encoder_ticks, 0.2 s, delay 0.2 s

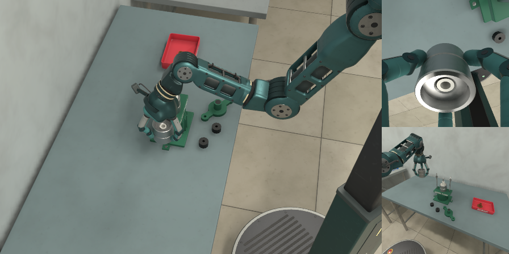R joints -44 18 94 21 -78 149, 378 347 230, 0 0 -100, -22 -97 0, 53, tips 0 -35 152, 29 17 152, -32 18 152. Torso joints 833. Base. Camera -369 773 1363, 50 -35 -79, -57 -82 0
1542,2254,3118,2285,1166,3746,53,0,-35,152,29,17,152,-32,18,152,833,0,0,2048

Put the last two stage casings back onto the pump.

1652,2342,3161,2401,955,3616,38,0,-14,144,3,1,139,-6,3,140,833,0,0,2048
